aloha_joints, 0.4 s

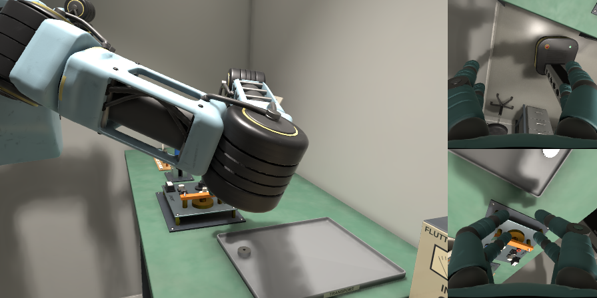R joints 56 49 -60 115 -102 94 47, 416 -147 102, -3 17 -98, -98 -21 0, 33, tips 19 -25 131, 19 24 131, -19 24 131, -19 -24 131. L joints 118 103 -88 133 -73 116 -56, 281 382 273, 0 0 -100, 0 -100 0, 112, tips 19 66 131, 19 -66 131, -19 -66 131, -19 66 131. Torso joints 683. Base. Camera 11 -693 373, 57 78 -26, 81 -58 2
[2.062, 1.799, -1.534, 2.324, -1.279, 2.017, -0.980, 1.00, 0.019, 0.066, 0.131, 0.019, -0.066, 0.131, -0.019, -0.066, 0.131, -0.019, 0.066, 0.131, 0.974, 0.855, -1.055, 2.007, -1.783, 1.634, 0.826, 0.29, 0.019, -0.025, 0.131, 0.019, 0.024, 0.131, -0.019, 0.024, 0.131, -0.019, -0.024, 0.131, 0.683, 0.000, 0.000, 0.000]

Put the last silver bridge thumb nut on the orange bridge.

[2.062, 1.798, -1.534, 2.324, -1.280, 2.017, -0.979, 1.00, 0.019, 0.066, 0.131, 0.019, -0.066, 0.131, -0.019, -0.066, 0.131, -0.019, 0.066, 0.131, 0.937, 1.018, -1.077, 1.980, -1.647, 1.688, -0.200, 0.30, 0.019, -0.025, 0.131, 0.019, 0.024, 0.131, -0.019, 0.024, 0.131, -0.019, -0.024, 0.131, 0.683, 0.000, 0.000, 0.000]
